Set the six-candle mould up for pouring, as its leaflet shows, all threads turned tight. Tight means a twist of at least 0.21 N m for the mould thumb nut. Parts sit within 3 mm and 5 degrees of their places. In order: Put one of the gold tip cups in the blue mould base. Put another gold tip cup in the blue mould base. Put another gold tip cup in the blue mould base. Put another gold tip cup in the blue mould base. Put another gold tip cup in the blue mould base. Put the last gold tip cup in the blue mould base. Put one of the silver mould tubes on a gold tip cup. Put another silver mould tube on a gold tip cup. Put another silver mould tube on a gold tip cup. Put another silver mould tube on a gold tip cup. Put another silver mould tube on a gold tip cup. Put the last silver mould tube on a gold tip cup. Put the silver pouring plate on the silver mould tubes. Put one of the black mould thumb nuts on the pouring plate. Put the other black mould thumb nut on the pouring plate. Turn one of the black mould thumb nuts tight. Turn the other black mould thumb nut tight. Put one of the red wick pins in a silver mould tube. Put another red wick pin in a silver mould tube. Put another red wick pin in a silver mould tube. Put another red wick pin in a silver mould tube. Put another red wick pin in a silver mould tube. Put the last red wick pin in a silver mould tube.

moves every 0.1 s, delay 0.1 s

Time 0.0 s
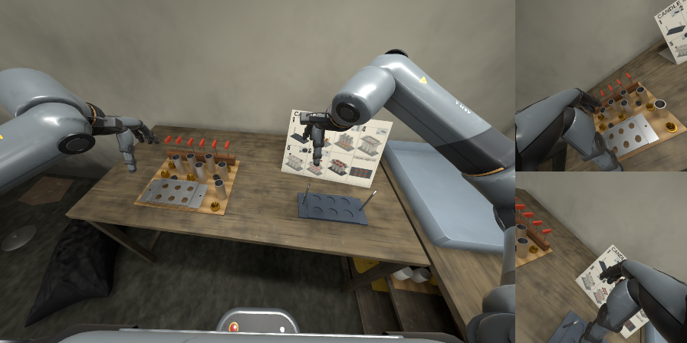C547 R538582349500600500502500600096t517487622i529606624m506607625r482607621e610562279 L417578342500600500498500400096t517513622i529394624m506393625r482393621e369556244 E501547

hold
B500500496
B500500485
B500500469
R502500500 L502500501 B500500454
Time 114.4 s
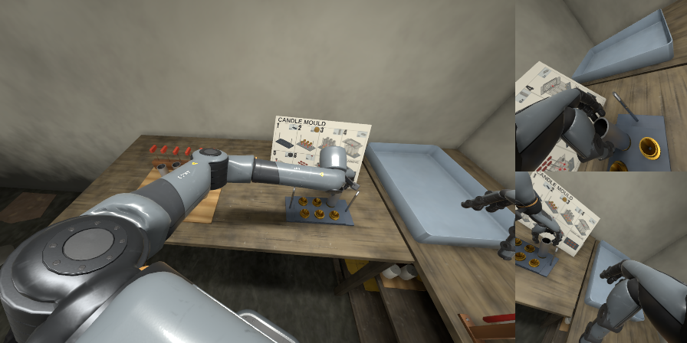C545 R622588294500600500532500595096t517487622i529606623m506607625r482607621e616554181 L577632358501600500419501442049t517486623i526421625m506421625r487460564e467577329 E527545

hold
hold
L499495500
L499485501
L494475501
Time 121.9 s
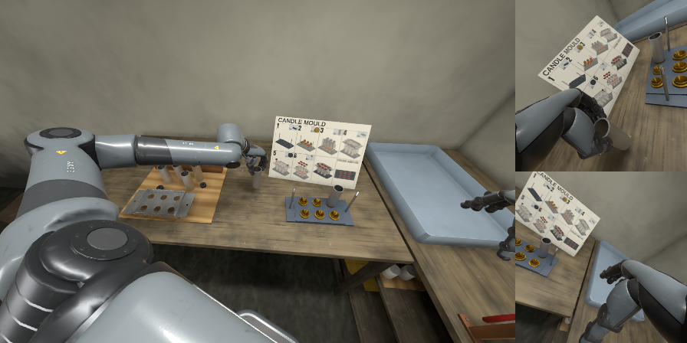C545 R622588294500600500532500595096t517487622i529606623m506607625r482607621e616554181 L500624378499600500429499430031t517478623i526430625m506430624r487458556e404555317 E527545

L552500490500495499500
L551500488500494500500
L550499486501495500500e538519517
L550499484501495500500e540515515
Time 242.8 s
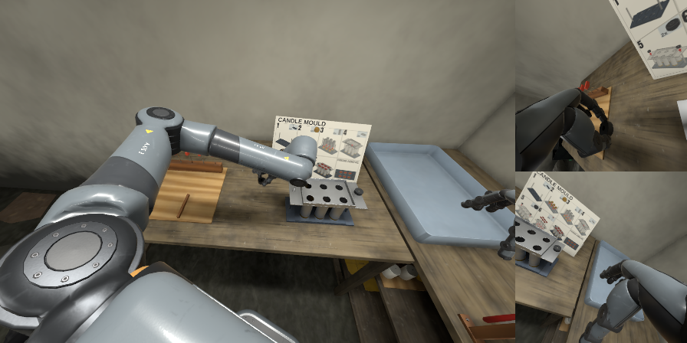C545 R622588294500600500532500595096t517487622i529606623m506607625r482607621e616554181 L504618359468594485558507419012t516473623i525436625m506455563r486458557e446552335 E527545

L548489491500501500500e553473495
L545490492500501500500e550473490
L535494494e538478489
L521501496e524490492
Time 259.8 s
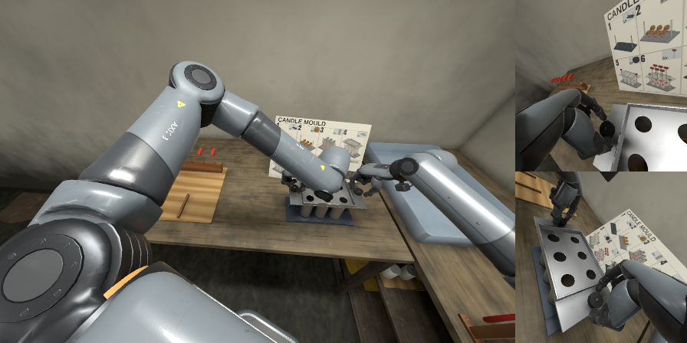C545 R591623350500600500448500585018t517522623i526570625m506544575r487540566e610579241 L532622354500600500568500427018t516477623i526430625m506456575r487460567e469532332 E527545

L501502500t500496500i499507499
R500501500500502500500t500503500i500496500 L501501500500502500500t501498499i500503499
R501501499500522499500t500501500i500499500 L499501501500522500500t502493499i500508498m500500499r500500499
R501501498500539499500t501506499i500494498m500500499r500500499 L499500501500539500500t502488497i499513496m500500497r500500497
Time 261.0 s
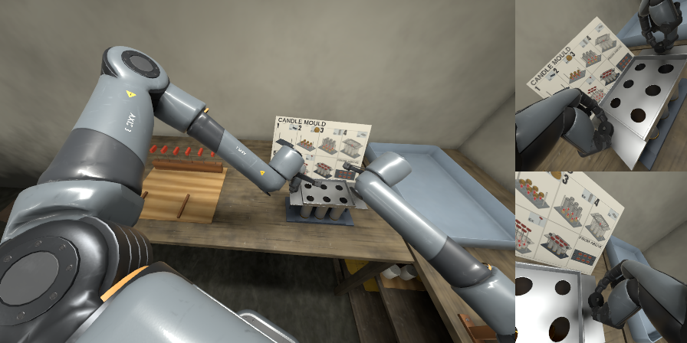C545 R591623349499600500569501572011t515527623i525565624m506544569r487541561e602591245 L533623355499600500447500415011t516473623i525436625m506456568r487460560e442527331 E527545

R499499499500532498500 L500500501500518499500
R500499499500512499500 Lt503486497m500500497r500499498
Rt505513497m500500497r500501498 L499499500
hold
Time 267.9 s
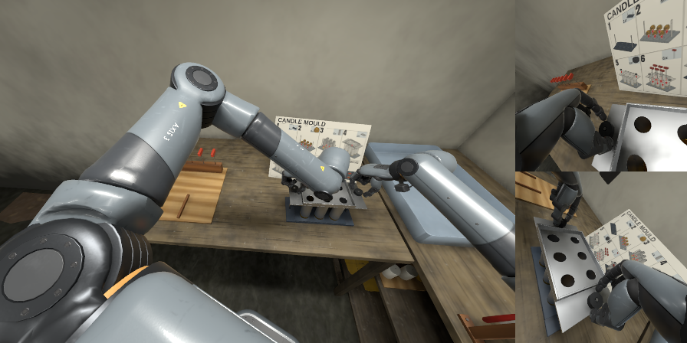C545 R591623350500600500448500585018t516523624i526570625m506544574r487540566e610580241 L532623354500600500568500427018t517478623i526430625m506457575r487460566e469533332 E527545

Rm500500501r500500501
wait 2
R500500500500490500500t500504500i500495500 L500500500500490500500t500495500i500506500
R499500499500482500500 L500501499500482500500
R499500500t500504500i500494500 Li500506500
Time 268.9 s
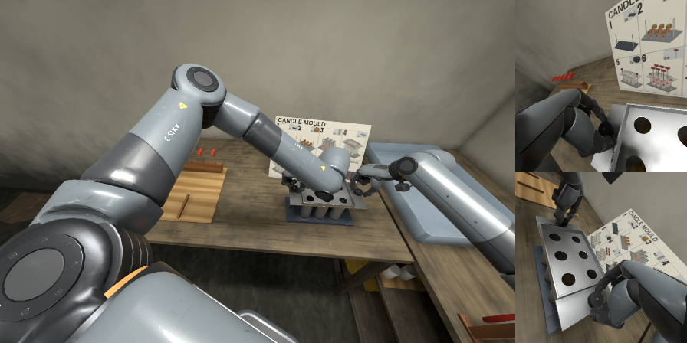C545 R591624350500600499454501589013t516526623i525566625m506544574r487540566e610579242 L532623354500600500563500422013t517475623i525436625m506456574r487460566e469533332 E527545

R501500498501549499500t503513497m500500497r500500497 L499500501499550500500i499513496m500500497r500500497
R501500499501551499500i499486496m500500497r500500497 L500500501499552499500t501485497m500500497r500500497
R500500499501553499500m500500497r500500497 L500500502499553499500i499513496m500500497e455494498
R500500499501553499500i499487496m500500497r500500497 L500500501500552499500m500500497r500500497
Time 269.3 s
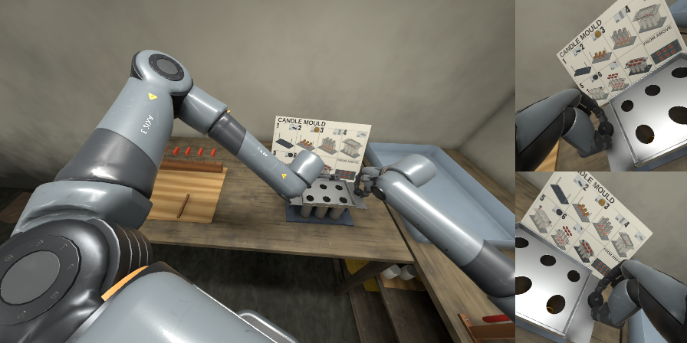C544 R591623349499600499527501596011t515527623i525565625m506544570r487540562e609585238 L532623355500600500492500400012t516474623i525436625m506456570r487460562e454529333 E527545

R500500499500552498500m500500497r500500497 L500500501500551499500e463497494
R499500499500552498500 L500500501500544499500m500500497r500500497
R499500499500550499500t504514497m500500497r500501498 L500500502500533499500
R499499499500533499500 L500500501499519499500
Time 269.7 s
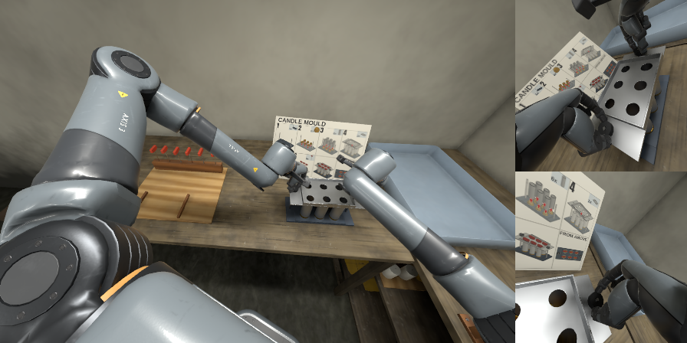C545 R591624349500600500587500549012t515526623i525564625m506544567r487540559e599591248 L533623356500600501430500428011t516474624i525436625m506456567r487460559e440527331 E527545

R500499500499513499500 Lm500499498r500499499
Rt505514497m500501498r500501499
L499500501t502491498i499510497m500499498r500499499
Rt504511497i499491497 Lt501495499i499506499r500499499
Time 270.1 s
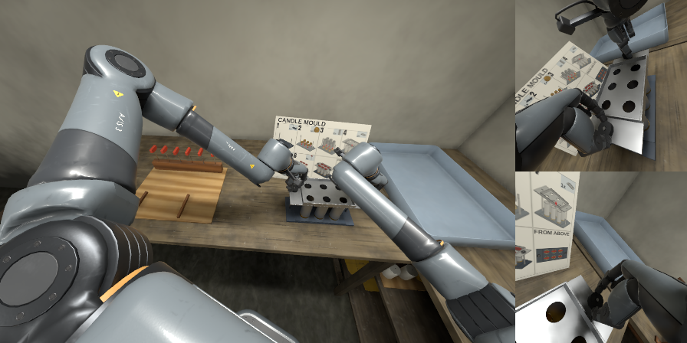C545 R591623348500600500595500530012t515526623i525564625m506545564r487542557e593592255 L533623356500600500423500436012t516474624i525436625m506455565r487459558e438527330 E527545

R500499500500498500500t501504499i500496499m500500501 L499500501500499500500t501498500i500502500m500501500
R500499501500495500500t499500500i500501500m500499501r500499501 L500499500500496500500t499500500i500500499m500500501r500501501
R501499501500481500500t499499500i500501500 L499499500500490500500t499501500i500499500m500500501r500501501
R501499501500465501500t500499500i500502500 L499499500500483501500t499501500i500499500e506501502
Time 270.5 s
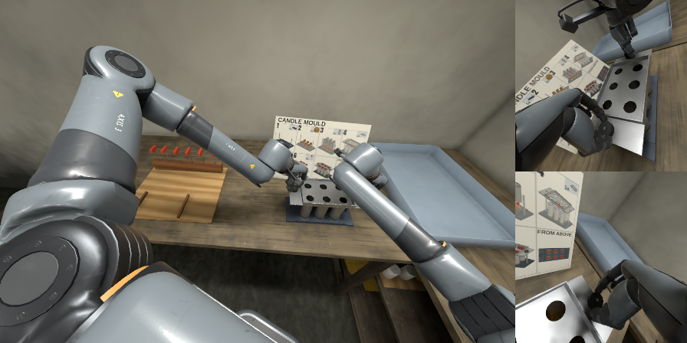C545 R591623349500600500593500537014t514524623i525565625m506544564r487541557e594592254 L532623356500600500426500433014t516475624i525434625m506456564r487459557e437527330 E527545

R502499501500456501500t500499500i500502500 L500499499500471501500t500502500i500498500e515500503
R502500501500453501500t500499500i500502500e527490471 L500500498501459501500t500503500i500498500
R501500501499452501500t500498500 L500499498501453501500i500498499
R500500501499452501500t501499500i500502500m500500502r500500502 L500500498501453501500m500501502r500500501e539501504
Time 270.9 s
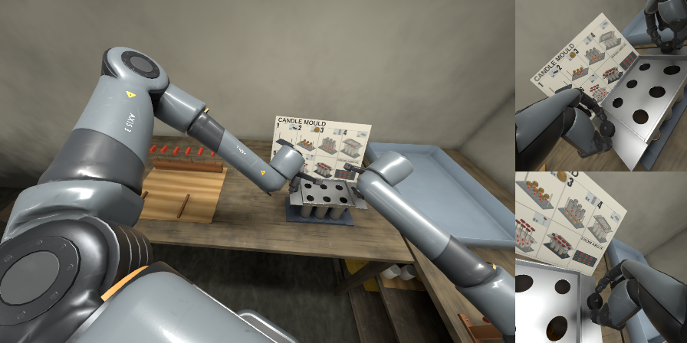C544 R591623349501600499551500586017t514523623i525568625m506544564r487541558e604589243 L532623356500600500468500405018t516477624i525431625m506455565r487459558e443528331 E527545

R500500501500451502500m500500506r500499505 L500501498500452501500t501500500i500499500m500501505r500501505
R500499501500452502500t502501500m500499507r500499506 L500499498501453501500m500500506r500501506
R499499501500452502500i500501500m500500506r500500506 L500499498501452501500m500500506r500501506e539509499
R498499502500453502500m500500505 L501500498500454501500m500500504
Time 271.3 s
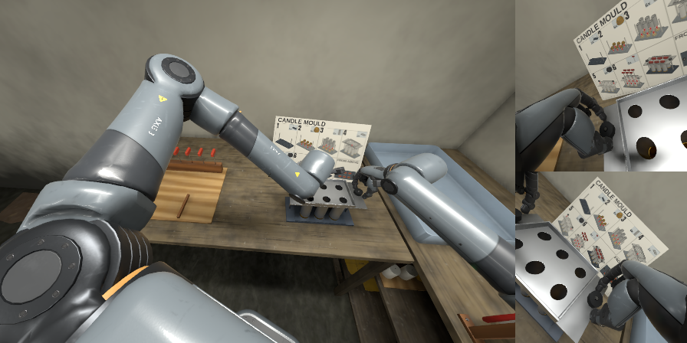C544 R591623349501600499481501598018t516522623i526569625m506543571r487540563e611582238 L532623355501600500538500408019t516478624i526430625m506456570r487460563e459530333 E527545

R499498502501470502500 L501500498500471501500m500500503r500500502
R498498501501489502500r500500501 L501501498500489501500m500500502r500499502
R498499499
L499499499m500500501
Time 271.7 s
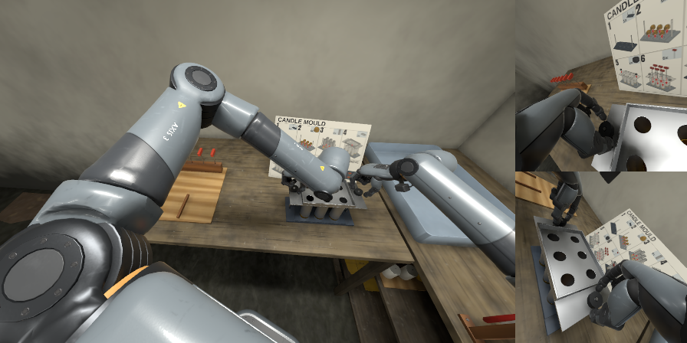C545 R591623350500600500448500585018t516522623i526570625m506544574r487540566e611578241 L532623354500600500568500427018t517478624i526430625m506456574r487460566e469533332 E527545

hold
hold
R499501501500490500500t501505500i500496500 L500501500500491500500t500494500i499505500
R498501500500482500500 L500501499500483500500
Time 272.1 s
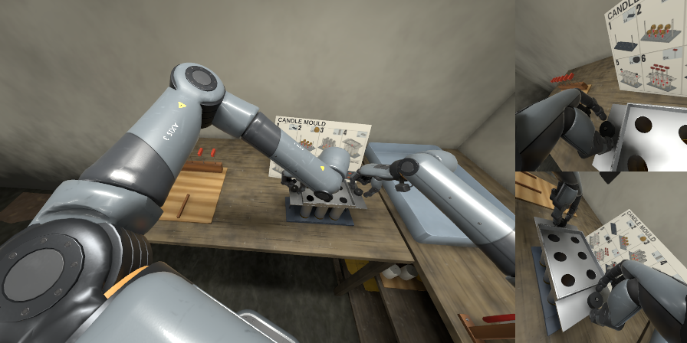C545 R591623350500600500446500584018t516522623i526570625m506544574r487540566e611578241 L532623354500600500570500428018t517478624i526430625m506456574r487459567e469533332 E527545

R499501500t500505500i499496500 L500501500t500494500i499506500
R500501501500502500500t500501500i500499500 L500501501500502500500t501498500i500502500
R501501500499522499500t500506499i499494499m500500499r500500499 L499501502500522500500t502494498i499507498r500500499e488492501
R501501500499540499500t501511497i499489497m500500497r500500497 L499501502500539500500t502488497i499512496m500500497r500500497
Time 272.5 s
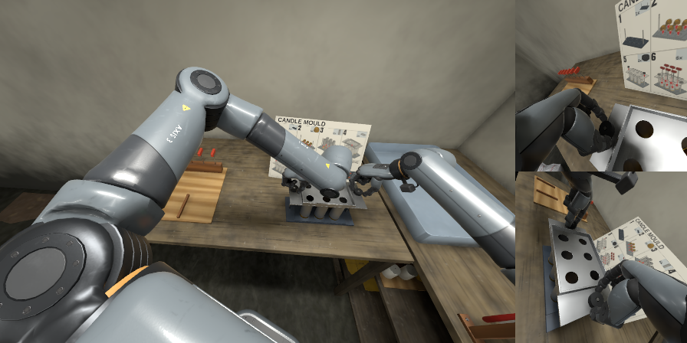C544 R590623350500600500440500580014t517525624i525567625m506544574r487540566e610578244 L532623354500600500574500433014t516475624i525434626m506456574r487459567e470535332 E527545

R501501499501548499500t502514496i499486495e502516482 L499501501499547500500t502483495i499514495e468486502
R500501498501549499500m500500497r500500497 L499500501499550499500m500500497r500500497
R500500499501551499500t504514497i499486496m500500497r500500497 L500500502500551499500m500500497r500500497e460490499
R500500499501552499500m500500497 L500500502500552499500m500500497
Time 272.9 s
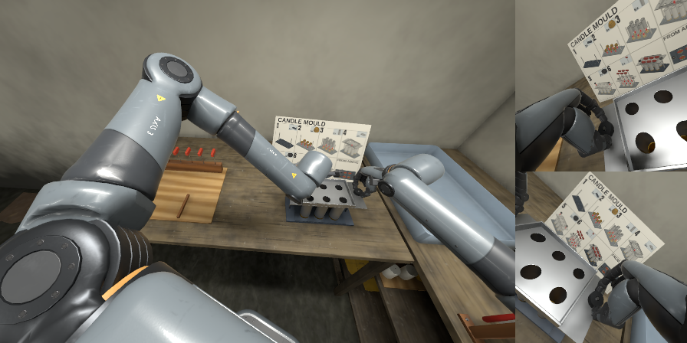C544 R591624349500600499508501600011t515527623i525565624m506544571r487540563e610583238 L532623355500600500512500401011t516474623i525436625m506456571r487459563e458530333 E527545

R500500499501552498500m500500497r500500497 L500500502499552499500m500500497r500500497
R499500499500553498500m500500497r500500497 L500500502499552499500e463497494
R499500500500553498500 L500500502500544499500i499513496m500500497r500500497
R499500500500550498500t505515496m500500497r500501498 L500500501500532499500
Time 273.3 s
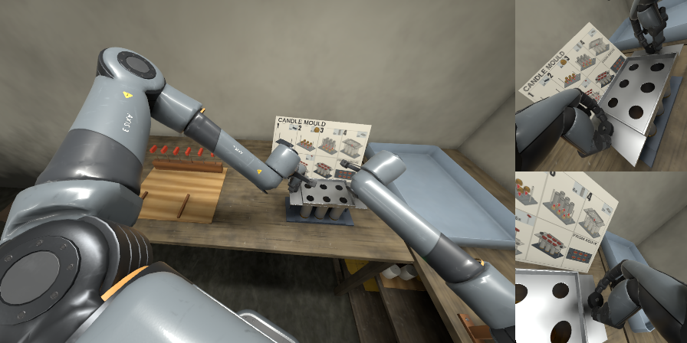C544 R591624349499600500576501565011t515526623i525564625m506544567r487540559e602590245 L533623356499600500440499420011t516473623i525435625m506456568r487459560e442528331 E527545

R499499499500533499500 L500500501500518499500
R499499500500513499500 L500500501500507499500t502486497m500500497r500499498
Rm500501498r500501499
hold
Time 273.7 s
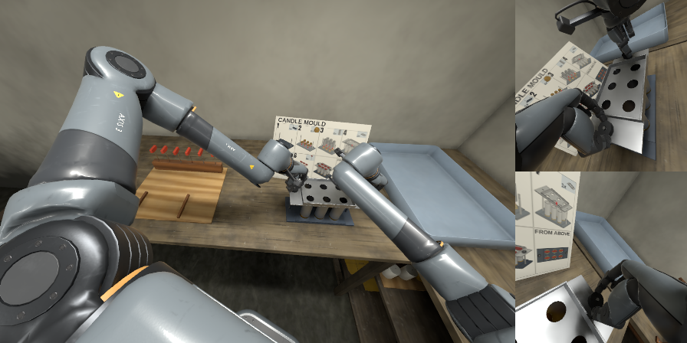C545 R591624348500600500595500530011t514527623i525564625m506544565r487541558e593592254 L533623356500600500423500436011t516473623i525435625m506456565r487459557e437527330 E527545

Lt501490498i499510497m500499499r500499499
Lt501494499i500506499
Lm500499500r500499500
L499500501m500500501r500500501
hold
Lt501492499i500507498m500500501
Rt507515497r500501499 Lt500491498i499509497
Lt500490498i499510497
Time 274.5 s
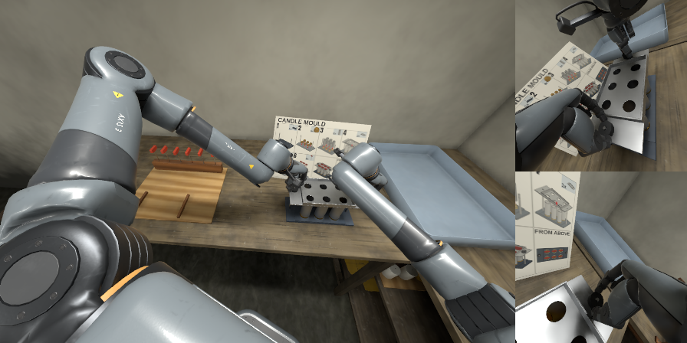C544 R591624349500600500595500530012t514526623i525564625m506545563r487542557e593592255 L532623356500600500423500436013t517474624i525435625m506455564r486458557e437527330 E527545

R500499501500499500500t503508499i499493498 L499500501500499500500t500494499i499506499
R500499501500498500500t500501500i500499500r500499501 L499500501500498500500t501500500i500501500
R500499501500489500500t499500500i500501500 L499499501500494500500t500501500i500499500
R501499502500473500500t499499500i500502500 L499499501500487500500t500502500i500498500e505499501
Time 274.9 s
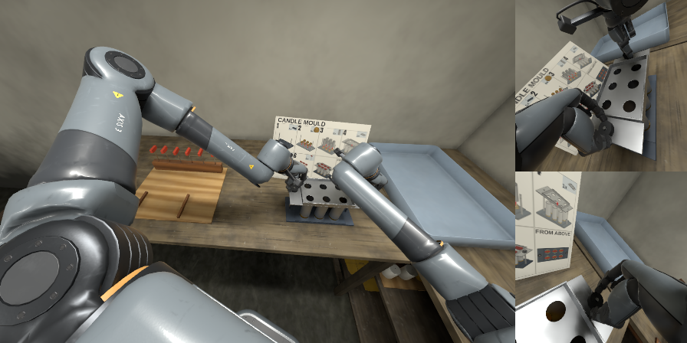C544 R591624349500600500595500532013t515525624i525565625m506545563r486543556e593592255 L532623356500600500424500435013t516474624i525434625m506455564r487458557e437527330 E527545

R501499502500460501500t500499499i500502499 L499499499500477501500t500502500i500498500
R502500500500454501500t500499499i500502500e528492470 L500499498500464501500t500503500i500498500
R502500500500452501500t500499499i500502500 L500500497500455501500i500497500
R501501501499452501500i500502500 L500500497500453501500m500500501r500500501e536502505
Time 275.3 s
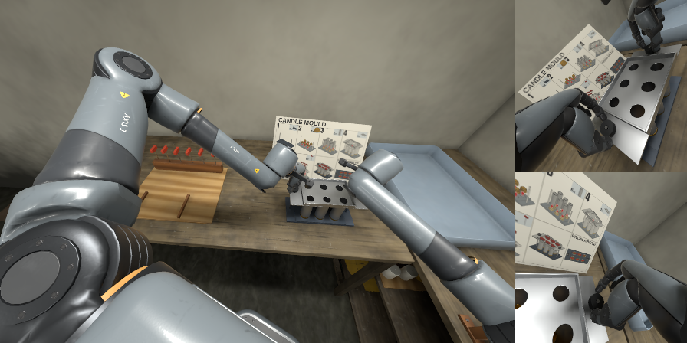C545 R591623349500600500565500576017t514523623i525567625m506545563r487542557e603590244 L532623356500600500451500413017t516477624i525432625m506455564r487458557e442528331 E527545

R500500502499453501500t501500500i500502500m500499505r500499504 L500501498500453501500m500501504r500501504
R500500501500453502500t502500500m500498507r500499505 L500500498501453501500m500501507r500501505e542504501
R500500501500452502500m500499509r500499505 L500500497501452501500m500501507r500501505
R500499501500452502500r500499505 L501500497500452501500t500499500i500501500r500501504
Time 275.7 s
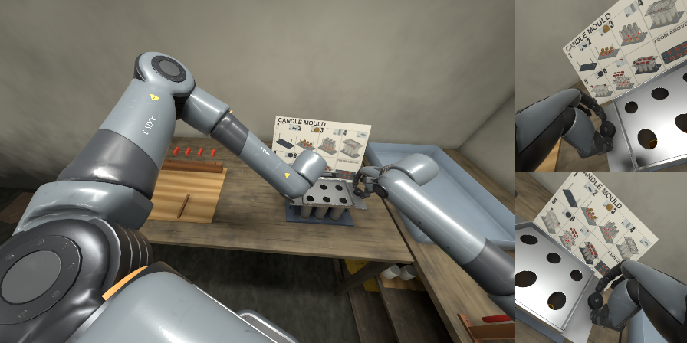C545 R591623350501600499498501600018t515522623i526570625m506543567r487541560e610584237 L531623355501600500521499402019t516478624i526429625m506456568r487459560e457529332 E527545

R499498501500461502500m500501504r500499504 L500500497500462501500r500501503e529509498
R498499501500480502500t501500501m500501502r500500504 L500500498500481501500m500500502r500501503
R498499500m500500502
Rm500500501
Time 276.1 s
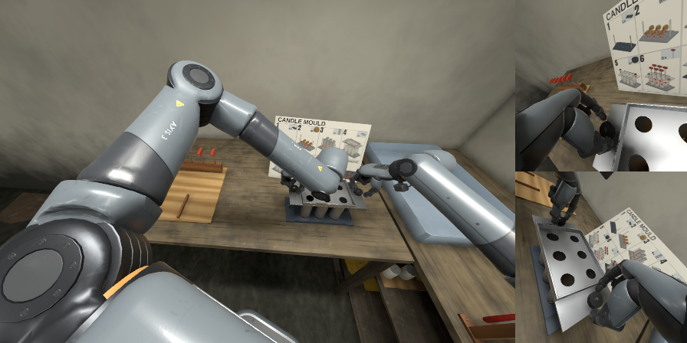C545 R590623350500600500448500585018t516522623i526570625m506544574r487540566e610578241 L531623354500600500568500426018t516478624i526430625m506457573r487460565e468532332 E527545

hold
Lm500500501
R500501500500499500500t500503500i500498500 L501501501500499500500t501497500i500504500r500500501
R500501500500491500500t500506500i500496500 L500501500500491500500t500494500i499507500
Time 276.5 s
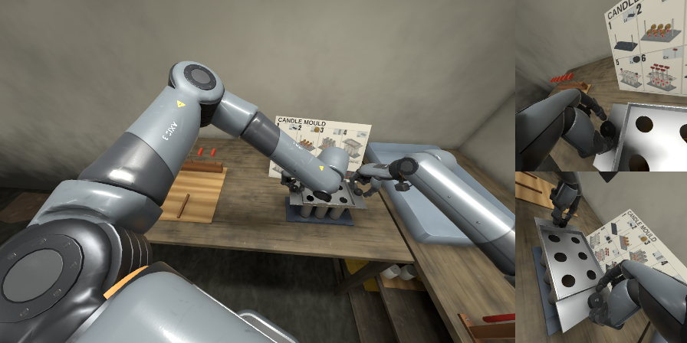C545 R590623350500600500447500585018t517522624i526570625m506544575r487541567e611578242 L532623354500600500568500427018t516478624i526430625m506457574r487460566e468532332 E527545

R499501500500484500500i500496500 L500501499500483500500t500497500
R499501501500489500500t500501500i500495500 Lt500500499i499507499
R500501502500500500500t500505499i500496499r500500499 L500502500500501501500t502494498i500506498r500500499
R501501500500520500500t501511497i500492497m500500497r500500497 L500501501500520500500t503488497i499511496m500500497r500500497
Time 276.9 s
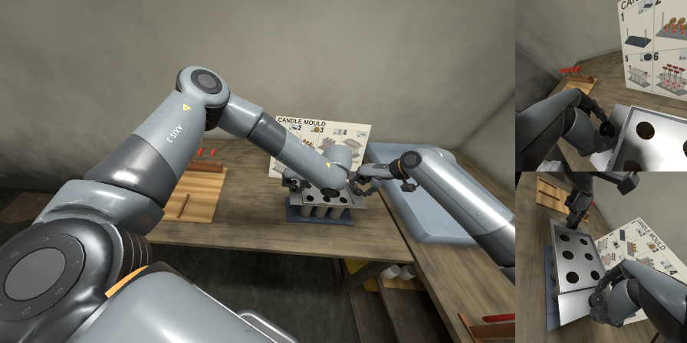C544 R590623350500600500435500576014t517525624i525567625m506544575r487541567e609578245 L532623354500600500579500438014t515476624i525435626m506457575r487460567e471534332 E527545

R502501499500539499500t501517495i499489496 L500501501499538500500t503482496i499515495e477488502
R501501499501547499500m500500497r500500497e502515481 L499500501499547500500i499514495m500500497r500500497
R501500499501549499500i499487496m500500497r500500497 L500500502500549499500m500500497r500500497
R501500500501551499500m500500497r500500497 L500501502500550499500t502485496m500500497r500500497e459492500
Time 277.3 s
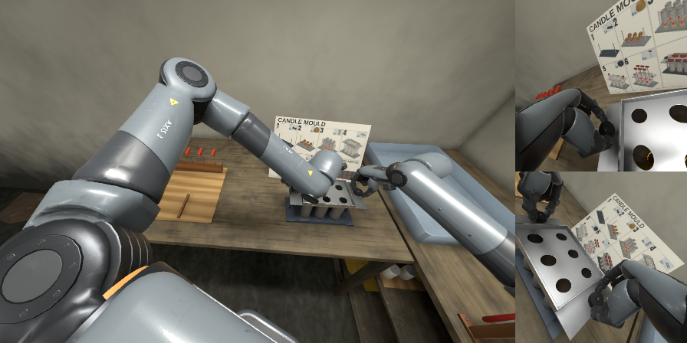C544 R591624350500600499477501597012t516527623i525566624m506544572r487541564e611581238 L532623355499600500541500409012t517474623i525436625m506456572r487460564e463531333 E527545

R501500500501552498500t503514497m500500497r500500497 L500500502499551499500m500500497r500500497
R500500499501553499500i499488497m500500497r500500497 L501500501499553499500e459495495
R500500499501553499500 L501501501499552499500t502486497i499515495m500500497r500500497
R500500499500552498500m500500497r500501497 L501500501500544499500
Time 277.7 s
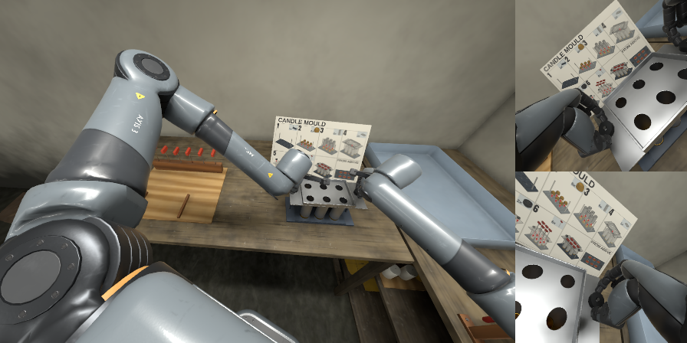C544 R591624349499600500553500585012t515526623i525565624m506544568r487541560e605589241 L532623356499600500465500406011t516474623i525435625m506456569r487460560e446528332 E527545

R499500499499551498500 L501500501500534499500
R499499499500535499500 L500500501499519499500m500500497r500499499
R500499500500514499500t504516496m500501498r500501499 L500500501499507499500
L500500500
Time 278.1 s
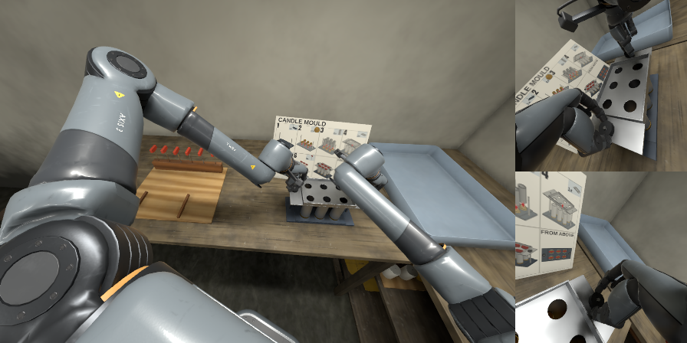C545 R591624348500600501595500532012t515526623i525565625m506544565r487542557e593593253 L533623356500600500424500435011t516473623i525435625m506456566r487460558e438527330 E527545

Lt501490498i499512497m500499499r500499499
Rt504513497i499490497 Lt501494499i499508498
R501499500499499500500t502506499i500496499 L500500500500499500500t501497499i500503499
R501499500499496500500t500499500i500501500 L500499500500497500500t501500500i500500499m500501501r500501501e503497500
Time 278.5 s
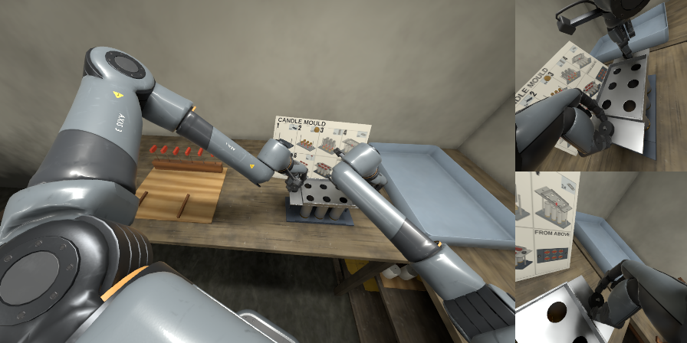C545 R591624349500600500595500530013t515526624i525565625m506545564r486542557e592593255 L533623356500600500423500436012t516474623i525435625m506456564r487458557e437527330 E527545

R501499501499482500500i500501500 L500499500500491500500t500501500i500499500r500501501
R502499501500466501500t500499500i500502500 L500499500500484500500t500502500i500499500
R502499501500457501500t500499500i500503500e529493471 L499499498500472501500t500502500i500498500
R502500501499453501500t500498500 L500499497500460501500t500503500i500497500e522502505
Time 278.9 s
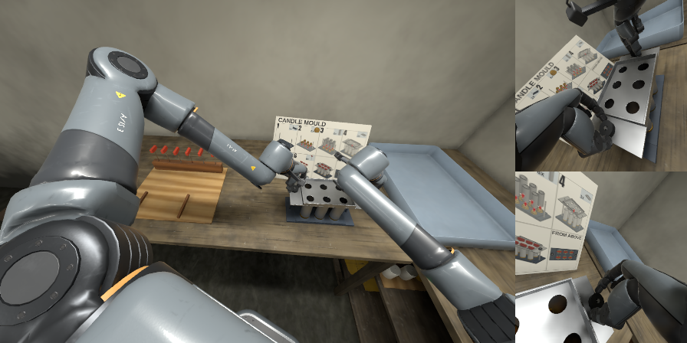C545 R591624349500600500584500554016t515523624i525566625m506545564r486542557e597592249 L532623356500600500433500426015t516476624i525433625m506457564r487459558e439528330 E527545

R501501500499452501500 L500500498501454501500
R501501501499451502500 L499501499501452501500t500501500i500498500m500500503r500500503e538502504
R500500502500451502500i500501500m500499503r500499503 L499500499500452501500m500500506r500501505
R499499501500452502500t501501500m500499507r500499505 L499499498500452501500m500500506r500501506e540506501
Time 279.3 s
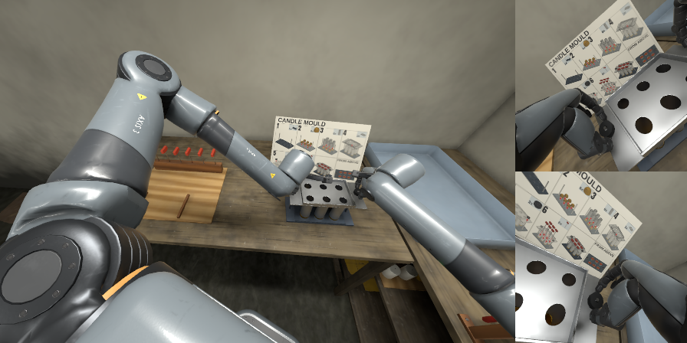C544 R591624349501600499527501596019t515521624i525569625m506545564r486542557e608587239 L532623355501600500492500400019t516478624i526430625m506457565r487459558e450529332 E527545

R499499501500452501500i500501500m500498507r500499505 L499500497501452502500t501499500m500500506r500500505
R499499501500453502500m500500506r500499506 L500500498501453502500e537510498
R498498502500467502500m500500505r500499505 L501500498500468501500m500499503r500500502
R498498502501486502500 Lm500499502
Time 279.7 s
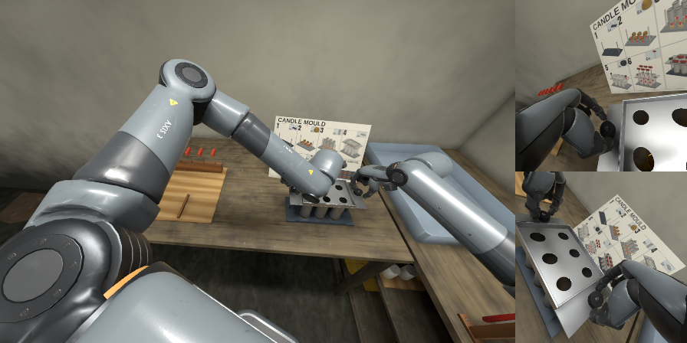C544 R591624350501600499458501591018t516522624i526570625m506543571r487541562e611579240 L531623354500600500560500420018t517478624i526430625m506457572r487460565e466532332 E527545

Rr500500502 L500500499500498500500r500500501
R499499499500500500500 Lm500500501
hold
Rt501503500i500499500 L500500501500499501500t500498500i500502500r500500501
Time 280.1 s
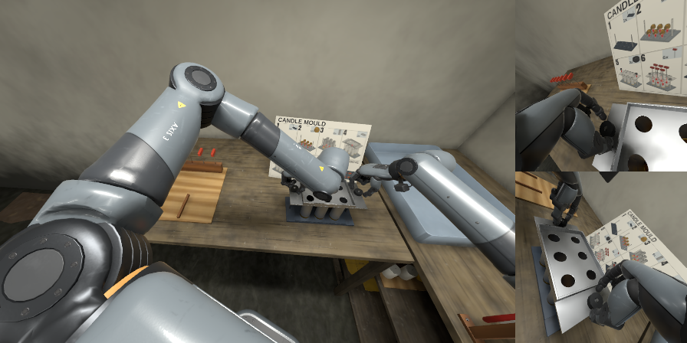C544 R591623350500600500447500585018t516522624i526570625m506543574r487540566e611579242 L532623354500600500568500427018t517478624i526430625m506456574r487460566e469533332 E527545

R500501500500492500500t501506500i500496500 L500500501500492501500t500495500i500506500
R499501499500484500500 L500501499500484500500t500498500
R498500500500488500500t500501500i500496500 L500501500500488500500t500501500i499506500
R499500501500499500500t500501499i500499500 L500501501500499500500t501498499i500502499
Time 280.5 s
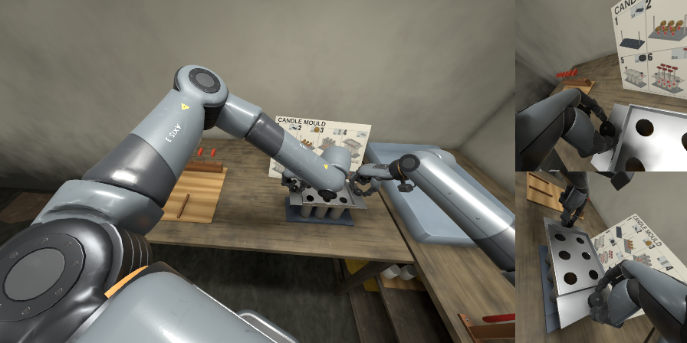C544 R590623350500600500438500578013t517526624i525567625m506543574r487540566e610578244 L532623354500600500576500435015t516476624i525434625m506456575r487460567e471534332 E527545

R500501500499518500500t500508498i499495499m500500499r500500499 L499501501500518500500t501491499i499507498m500500499r500500498
R501501499500536500500t501514497i499490497m500500497r500500497 L499501501499536500500t501489498i499508497m500500497r500500497e478488502
R501501498501546499500t501516496i499487496e502515481 L499500501499546499500i499506498
R501500498501549499500t503514497m500500497r500500497 L499500501500549499500t501490498i500507498m500500497r500500497
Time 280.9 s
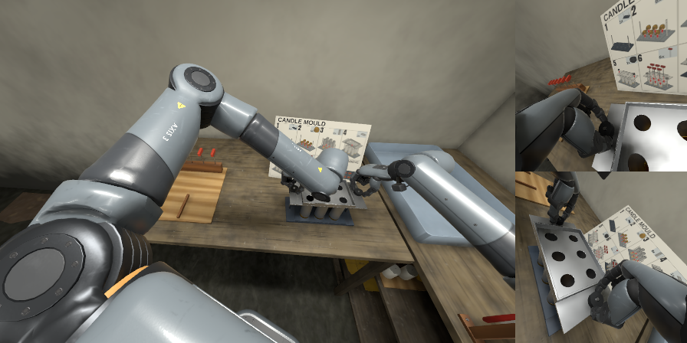C545 R590624350500600499458501591011t516527623i525566625m506543573r487540565e611579240 L532624354499600500559500419013t516476624i525436625m506456574r487460565e466533332 E527545

R500500499501551499500t503514497i499486496m500500497r500500497 L500500502500551499500t501489498i499509498m500500497r500500497e461490499
R500501500501553499500m500500497 L501500502499553499500t501488498i499511497m500500497r500500497
R500500499501553499500m500500497r500500497 L501500501499553499500t501486497i499512496m500500497r500500497
R500500499500552499500t504515496m500500497r500500497 L501500501500552499500i499513495m500500497r500500497e462496494
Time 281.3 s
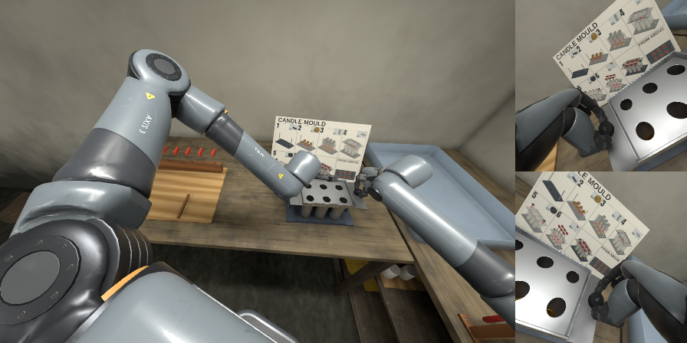C544 R591624349499600500533500594011t515527624i525565625m506543570r487541562e607587239 L532623355499600500486500401012t516474624i525436625m506456570r487460562e450528333 E527545

R500500499500553498500 L500500501500544499500m500500497
R499500499500552498500t505515496m500500497r500501498 L500500501499530499500m500500497r500499498
R499500499500537499500 L500500501499516499500i499514496m500500497r500499498
R500499500499516499500 L500500501500506499500
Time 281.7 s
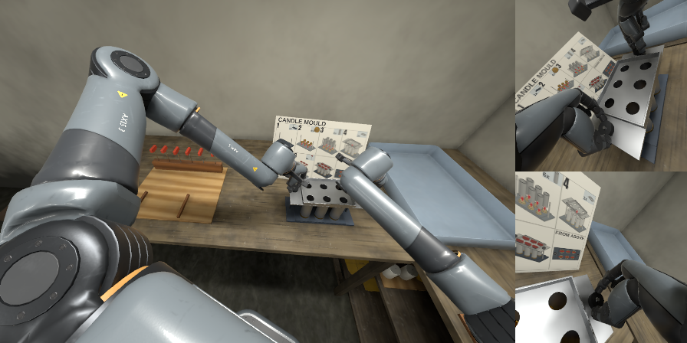C545 R591624349499600501590500543011t515527624i525564625m506544566r487541559e595593251 L532623356499600500430499428011t516473624i525435624m506456566r487460559e439527330 E527545

Rm500501498r500501499 L500500500
Lm500499499r500499499
Rt504514497i499488496r500501499 Lt501490498i499511497
R501499500500498500500t502506499i500495499m500500501 L500499500500499500500t501496499i500505499
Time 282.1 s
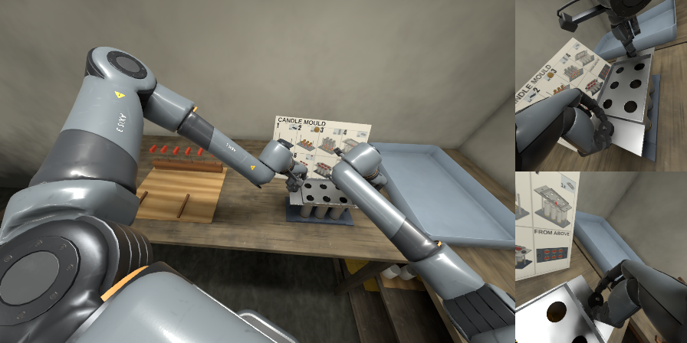C544 R591624349500600500595500530011t515527623i525565625m506544564r487542557e592593255 L532623356500600500427500432011t516473624i525435625m506456564r487459557e438527330 E527545

R501499500500497500500t500499500i500501500m500499501r500499501 L500499500500498500500t500501500i500499500m500501501r500501501
R501499501500484500500r500499501 L500499500500494500500
R501499501499467500500t500499500i500502500e523495478 L499499500500490500500t500501500i500498500
R502499500499457501500t500499500i500502500 L499499499500478501500t500502500i500498500e511498502
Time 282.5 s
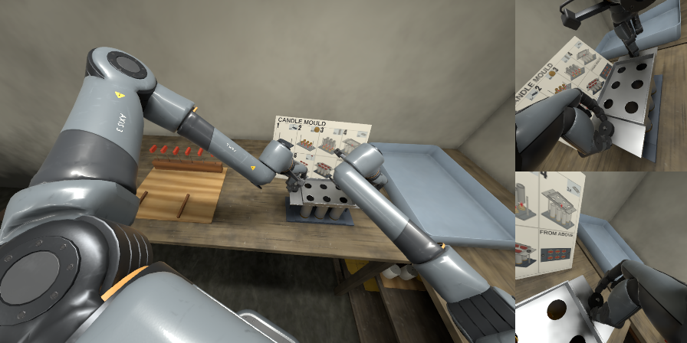C545 R591623349500600500592500540014t515525624i525566625m506544565r487542558e594593252 L532623356500600500430500428014t516475624i525434625m506456564r487459557e438527330 E527545

R502500500499453501500t500498500i500504500 L500499498500463501500t500503500i500498500
R501501501500452501500t499498499 L500499498500454501500i500498500e532501505
R501501502500452502500t500498499m500500501 L499500498500452501500i500499500
R500500502499452502500t501499500m500500505r500499504 L499500499501452501500i500499500m500500504r500501504
